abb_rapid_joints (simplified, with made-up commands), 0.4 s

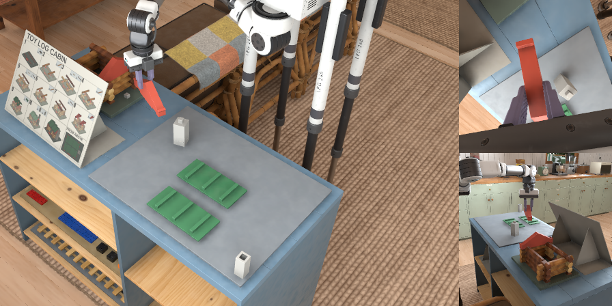R joints 97 109 -85 120 -70 84 132, 577 -230 219, 0 2 -100, -94 33 1, 25. Torso joints 651. Base. Camera 1571 875 1360, -57 -43 -70, -64 77 5
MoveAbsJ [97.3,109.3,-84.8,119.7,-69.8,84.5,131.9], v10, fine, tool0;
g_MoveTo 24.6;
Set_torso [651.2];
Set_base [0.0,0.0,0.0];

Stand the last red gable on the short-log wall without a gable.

MoveAbsJ [104.1,110.2,-86.6,109.1,-69.0,86.5,132.7], v300, fine, tool0;
g_MoveTo 0.3;
Set_base [-0.1,-0.1,0.0];
